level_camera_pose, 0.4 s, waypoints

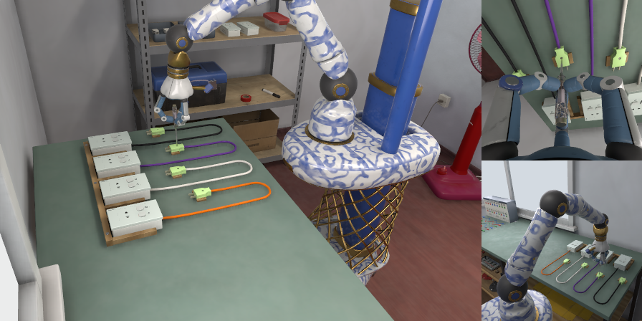R -166 587 1108, -8 100 0, -36 -3 -93, 7, tips 0 -11 131, 9 7 131, -11 7 131. Base. Camera 686, 3 54 84, 100 -5 0
R459647527492600500464497407007t500500500i500500500m500500500 B500500500

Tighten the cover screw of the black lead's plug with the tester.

R459647527492600500463497407000t499510493i483494488m523488475
